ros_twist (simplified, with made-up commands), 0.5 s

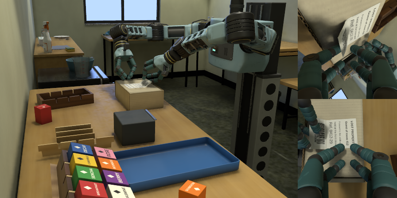R 564 -55 912, -2 53 -85, 100 5 0, 9, tips 19 -13 131, 19 13 131, -19 13 131, -19 -13 131. L 482 -15 914, 53 -55 -65, 79 4 62, 13, tips 19 13 131, 19 -17 131, -19 -13 132, -19 14 132. Base. Camera 915 1276 1234, -31 -90 -30, -95 32 1

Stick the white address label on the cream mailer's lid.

right_twist: {linear: {x: -0.001, y: -0.002, z: -0.016}, angular: {x: -0.01, y: -0.02, z: 0.01}}
right_gripper: {position: 0.009}
right_thumb: {thumb_x: 0.000, thumb_y: 0.000, thumb_z: 0.000}
right_index: {index_x: 0.000, index_y: 0.000, index_z: 0.000}
right_middle: {middle_x: 0.000, middle_y: 0.000, middle_z: 0.000}
right_ring: {ring_x: 0.000, ring_y: -0.002, ring_z: 0.000}
left_twist: {linear: {x: 0.003, y: 0.000, z: -0.004}, angular: {x: -0.03, y: 0.54, z: 0.00}}
left_gripper: {position: 0.023}
left_thumb: {thumb_x: 0.000, thumb_y: 0.000, thumb_z: 0.000}
left_index: {index_x: 0.000, index_y: -0.003, index_z: 0.000}
left_middle: {middle_x: 0.000, middle_y: 0.000, middle_z: -0.002}
left_ring: {ring_x: 0.000, ring_y: -0.002, ring_z: -0.002}
cmd_vel: {linear: {x: 0.000, y: 0.000}, angular: {z: 0.000}}
